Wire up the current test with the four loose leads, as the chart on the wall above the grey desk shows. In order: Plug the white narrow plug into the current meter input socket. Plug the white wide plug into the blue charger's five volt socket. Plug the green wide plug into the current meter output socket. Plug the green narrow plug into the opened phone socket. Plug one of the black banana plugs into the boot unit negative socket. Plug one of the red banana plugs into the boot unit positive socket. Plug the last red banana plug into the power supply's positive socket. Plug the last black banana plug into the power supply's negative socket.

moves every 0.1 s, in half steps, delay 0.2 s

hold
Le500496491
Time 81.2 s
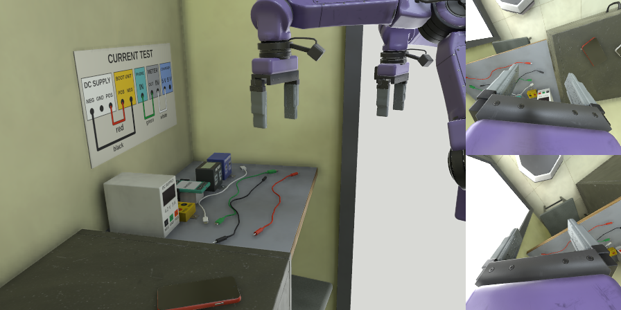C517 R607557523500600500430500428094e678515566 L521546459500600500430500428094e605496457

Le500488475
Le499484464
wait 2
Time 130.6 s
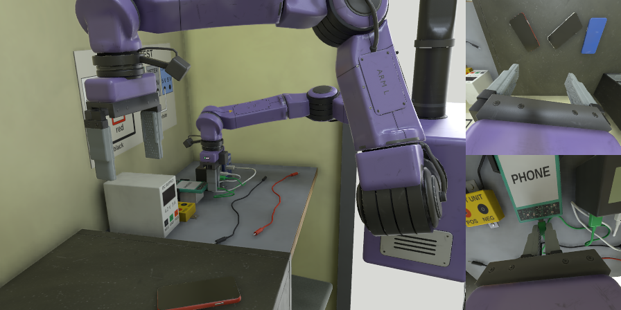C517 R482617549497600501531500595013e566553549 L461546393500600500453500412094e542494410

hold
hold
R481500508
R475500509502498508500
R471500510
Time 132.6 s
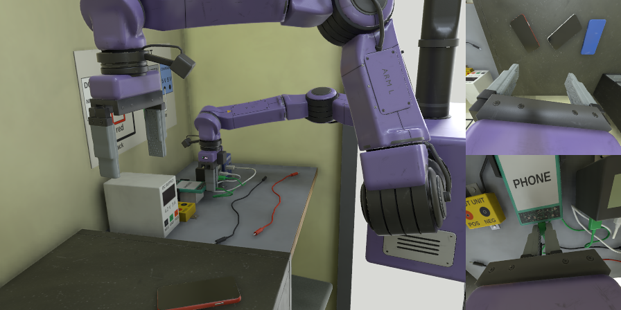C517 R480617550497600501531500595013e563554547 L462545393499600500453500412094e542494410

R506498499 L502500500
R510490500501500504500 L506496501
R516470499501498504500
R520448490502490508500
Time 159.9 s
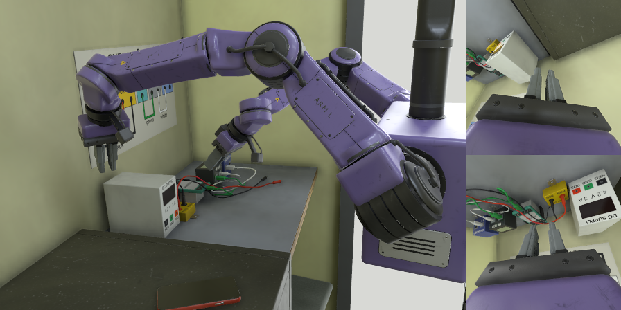C517 R484588526446574540441500420024e581527550 L427570468481591537411501454013e518510420

R587498603490580492500 L505544632526536509500
R586502601488580492500 L504544626526534509500
R586502599489582494500 L504540616526532507500
R588500598489582496500 L506536605524528505500
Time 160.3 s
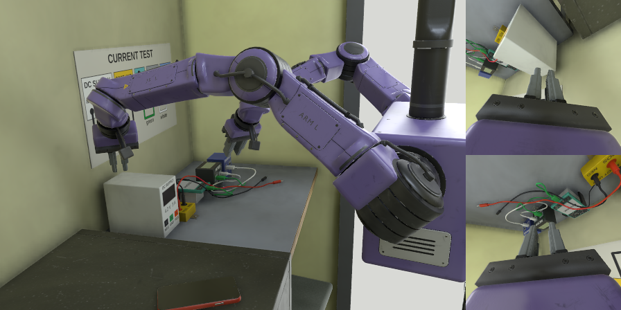C517 R500586547476580556408499462024e587523551 L428578494487582555403500477013e509522425

R590502598489582498500 L504528589517522503500
R587502594488580500500 L504524571513516501500
R585504593488580502500 L501514545
R584512589488580502500 L500508520
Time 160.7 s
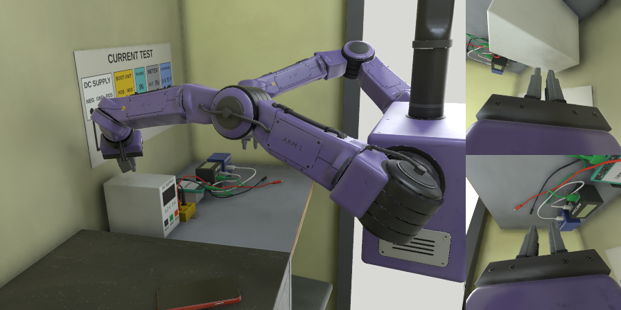C517 R515586564505584554400499510024e593523554 L429584511495576565400500491013e502538429

R579532584489580504500
R570554571491580504500
R551582551491578506500e502554528
R533600530491576506500e489564527
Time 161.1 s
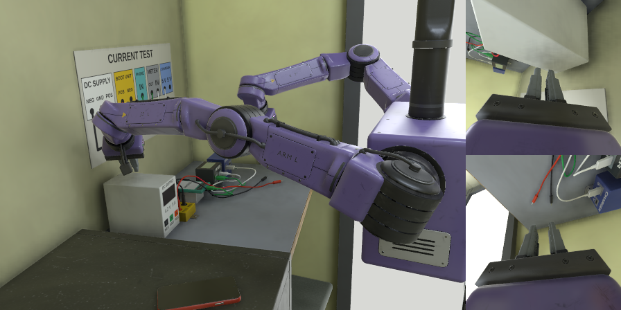C517 R529591579525588539417499555024e598528558 L429585513495574567400500493013e501542429

R517602511493570508500e484566524
R508596500495562507500
R503580495497546507500
R501566496499532506500
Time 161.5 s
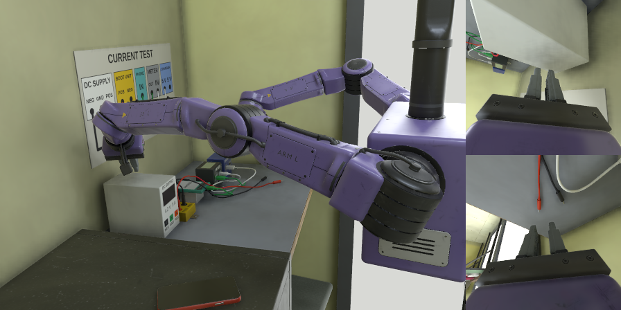C517 R533608582536591521448500586024e595539562 L429585514495574567400500492013e501542429

R501540496
hold
hold
R500500500500500500500
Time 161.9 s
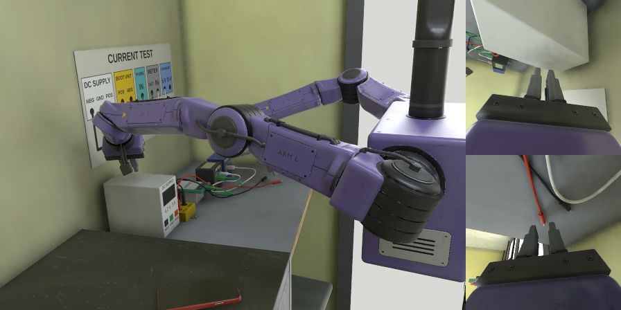C517 R534617582536592516461499592024e594543563 L429585514495574567400500493013e501542429

hold
hold
R502514502498498500500 L500510500
R504526501498494500500 L500520500500500502500
R504534501 L500526500
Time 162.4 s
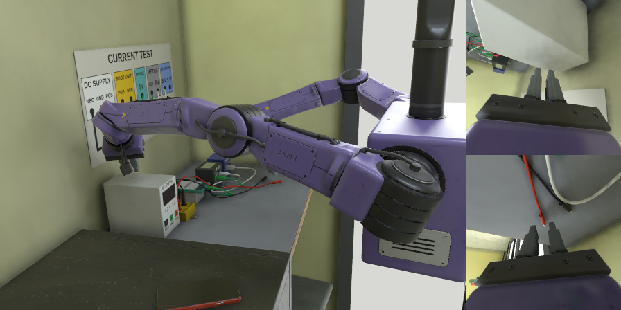C517 R534618582536592516461500592024e594544563 L429585514495574567400500493013e501542429

R504534501500494500500 L500522500
R502528500 L500518500
R502524500 L500514500
R500516500 L502512498
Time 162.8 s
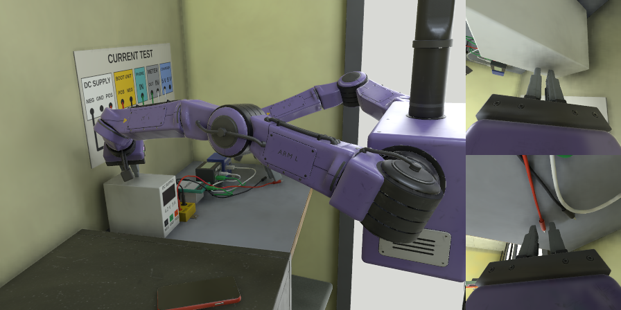C517 R534624582536592516458500591024e594546564 L429589514495574567400500493013e501542429

R500512500 L500516498
hold
hold
hold
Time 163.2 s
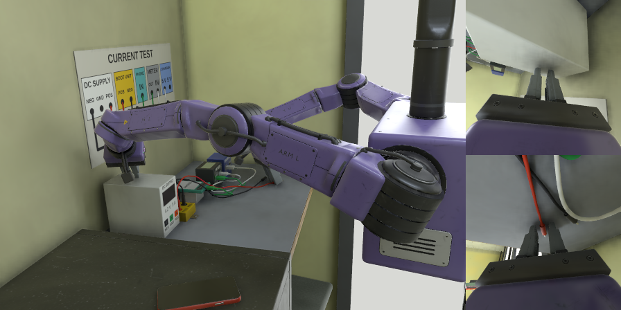C517 R535626582535592516458500591024e594547564 L429589514494573568400499492013e501542429

R496502501500500500476
hold
hold
R498500500
hold
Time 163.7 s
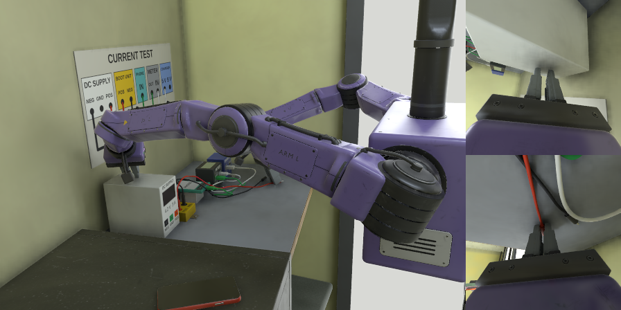C517 R535626582535592516458500591009e594548564 L429589514494573568400499492013e501542429

hold
hold
hold
R496502501
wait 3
R495472497500492500500 L500518500
R494444489500482500500 L500520500
R486426464500460500500 L500522500
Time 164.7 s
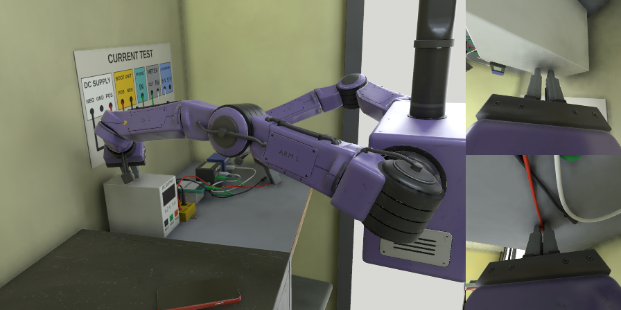C517 R535626582535592517458500591008e594547564 L429589514494573568400499492013e501542429

R480432433500440498500 L500524498
R472448406500426498500 L500526498
R467464390500420498500
R465472383498420498500 L500530498
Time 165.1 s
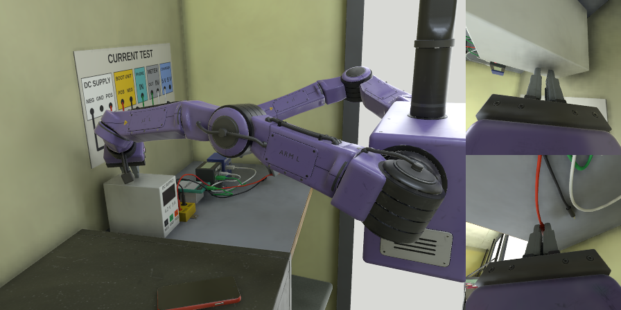C517 R532614574529592526435499576008e596539563 L429589514494573568400499492013e501542429

R465472383498420498500
R465456393498420498500
R460440408500418500500e497468484
R441438420500418498500
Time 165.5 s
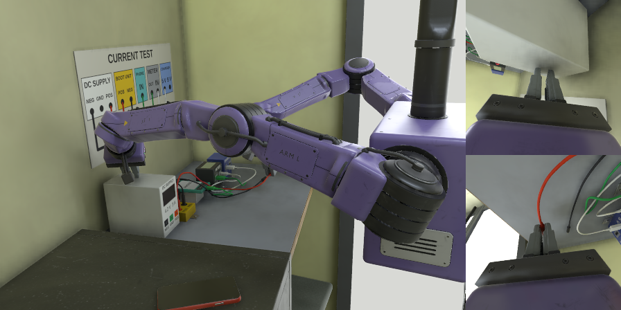C517 R527608554514592537407500536008e595533560 L429589514494573568400499492013e501542429

R415450426500418498500
R395470426498418498500 L500532500
R384488424498418500500
R382498422498418500500
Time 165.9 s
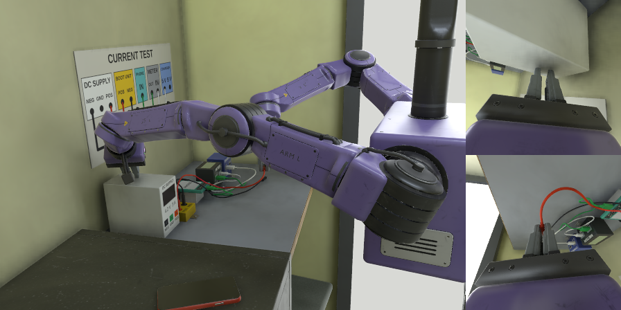C517 R517598539495592539401501486008e589528555 L429589514494573568400499492013e501542429

R382506422498418500500
R386522424498420500500
R395540428498420502500
R419562443498426502500
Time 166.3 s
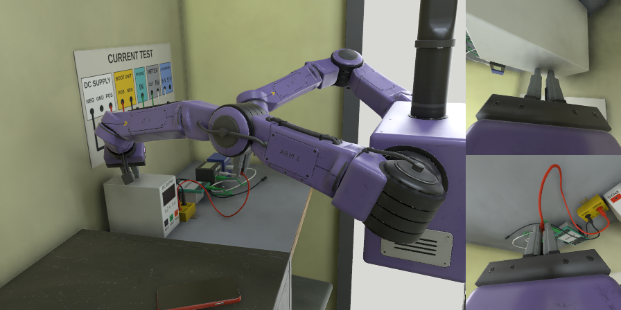C517 R499597526480592533416501445008e580529551 L429589514494573569400499492013e501542429

R443578463498434502500
R468582482498444500500
R484574493498456500500
R494550501498472500500
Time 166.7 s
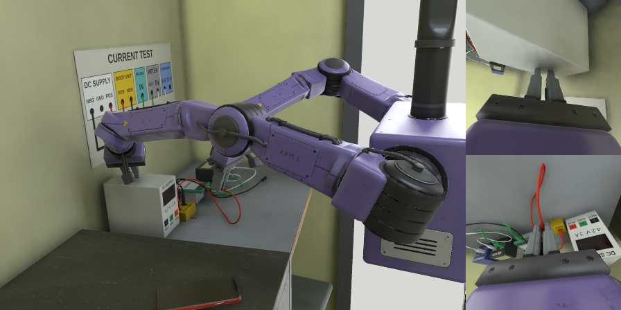C517 R484607515466592519453501411008e571537548 L429589514494573569400499492013e501542429

hold
hold
hold
hold
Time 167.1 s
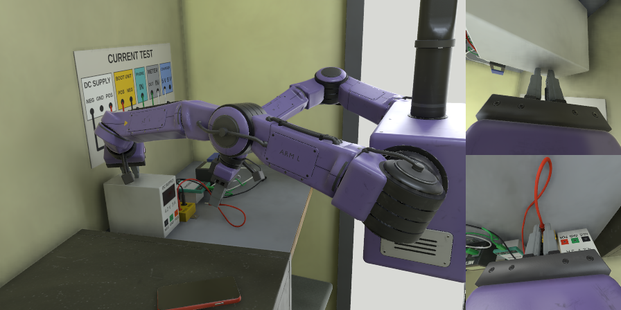C517 R483614514463592512469500405008e571541550 L429589514494573568400499492013e501542429

hold
R493504504
R493506504
R493506504
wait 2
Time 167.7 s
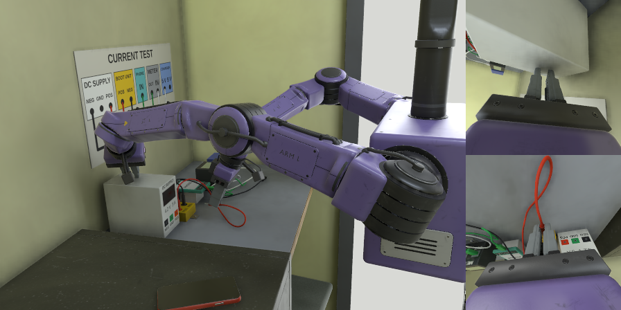C517 R483615514463592512469500405008e571541550 L429589514494573569400499492013e501542429

hold
R487504495e491508496
R477508486
R466512476
R457512472
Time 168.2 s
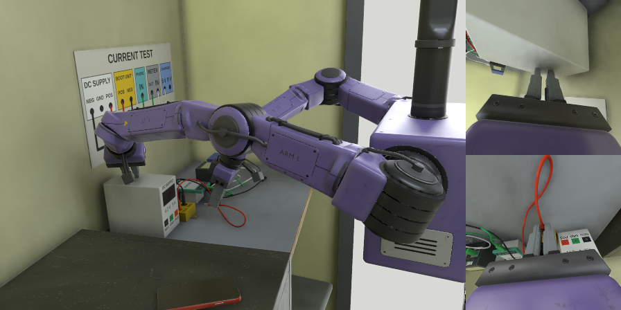C517 R482615514463592512469500405008e570542550 L429589514494573568400499492013e501542429

R450514467
R444514467500500502500
R444512477
R447508491
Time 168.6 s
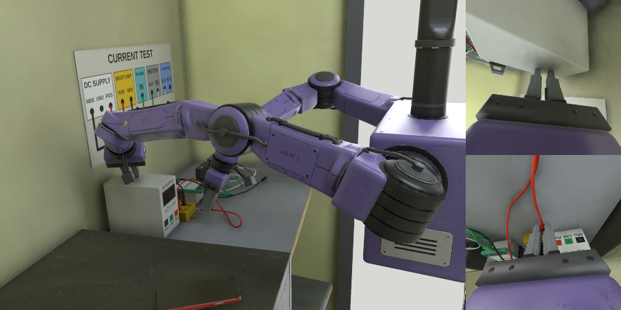C517 R477616509463592512468500405008e565543545 L429589514494573568400499492013e501542429

R455506501
R463504508
R471504508
R477504507
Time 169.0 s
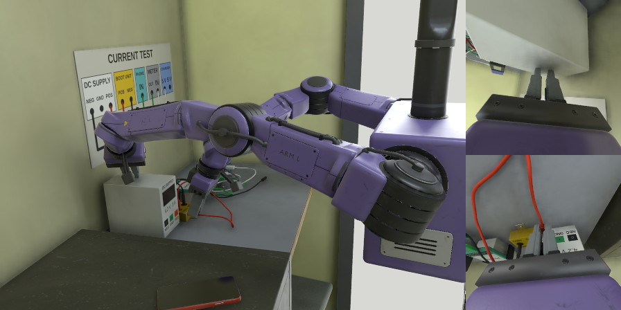C517 R467618506462592513468500405008e558546538 L429589514494573569400499492013e501542429

R481502508
R483502508
R485504505
R486504503
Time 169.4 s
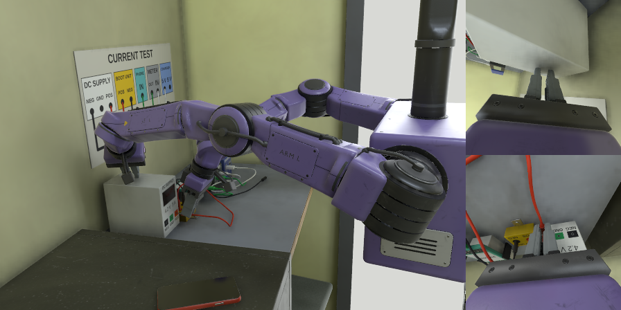C517 R464618507462592513468500405008e557547537 L429589514494573569400499492013e501542429

R489504504
hold
R491504504500500502500
hold
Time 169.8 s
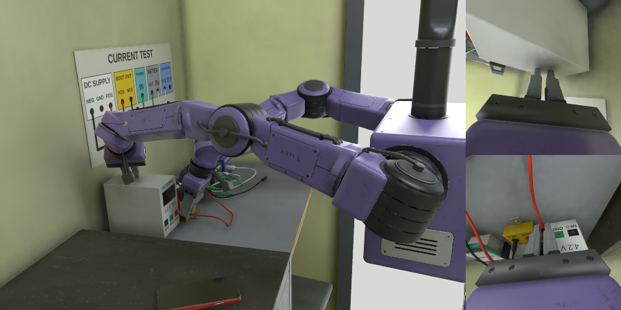C517 R463618508463592513468500405008e556548536 L429589514493573569400499492013e501542429

hold
R487504505 L500536500
R481504508500500502500 L500542500
R477504509 L500546500
R475504509501500504500 L500552500
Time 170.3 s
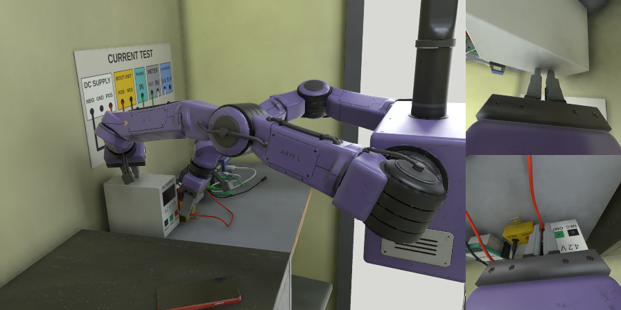C517 R463618508462592513468500405008e556548536 L429589514493573569400498492013e501542429

R475504509501500504500
R471504510501500506500
R468504511
R464504514
